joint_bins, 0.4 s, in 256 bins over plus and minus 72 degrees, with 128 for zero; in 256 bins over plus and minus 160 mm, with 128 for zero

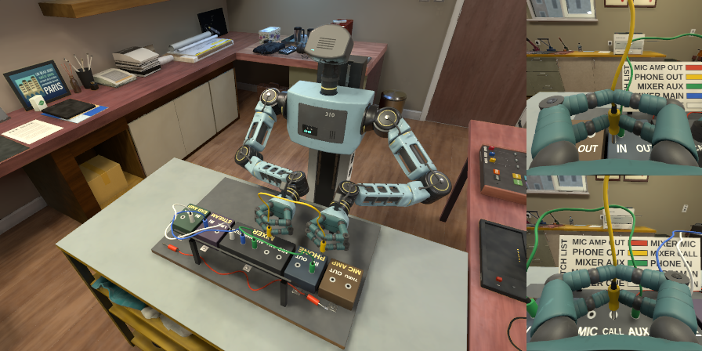R joints 53 5 -66 86 -31 -70 162, 650 37 154, 100 -1 -4, -1 -100 3, 0, tips 19 -4 107, 19 6 107, -19 11 107, -19 -12 107. L joints 45 49 -56 115 -18 -56 168, 636 194 157, 100 -1 -3, -1 -100 0, 0, tips 19 4 107, 19 -6 107, -19 -12 107, -19 12 107. Torso joints 573. Base. Camera 1132 319 777, -68 -40 -61, -48 88 -4

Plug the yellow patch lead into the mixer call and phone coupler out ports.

121 123 137 122 120 136 124 0 128 128 128 128 128 128 128 128 128 128 128 128 128 128 128 128 128 128 128 0 128 128 128 128 128 128 128 128 128 128 128 128 128 128 128 128
